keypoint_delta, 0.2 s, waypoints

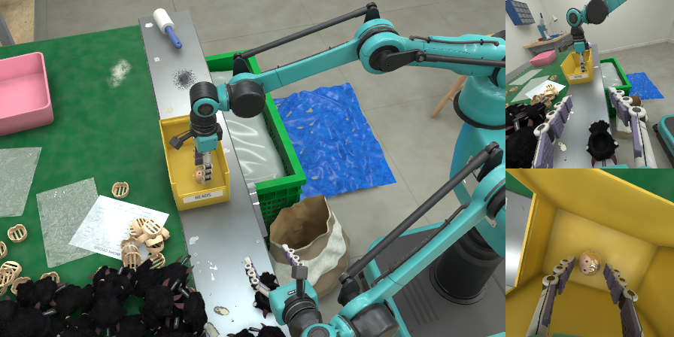R -152 1090 908, -10 99 -1, -36 -2 93, 58. L 21 969 556, -33 33 88, 93 -1 36, 72. Camera 1132, -1 77 64, 100 1 0

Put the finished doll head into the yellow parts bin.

R501492501500500499500500499 L500500499
